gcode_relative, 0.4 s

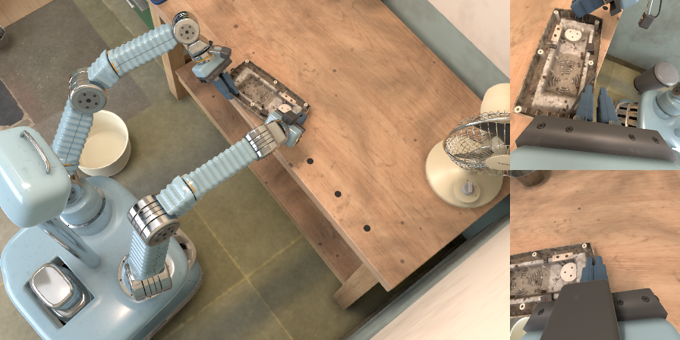R 644 -226 862, 78 6 -62, 9 -100 1, 4. L 564 -30 862, 5 -68 -73, -100 -7 0, 13. Camera 41 -618 2259, 27 25 -93, 71 -71 2

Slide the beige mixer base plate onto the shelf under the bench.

T1 G91 G1 X0.0 Y0.0 Z0.0 A0.0 B0.0 C0.0 S0.1
T2 G91 G1 X3.2 Y-0.3 Z-3.8
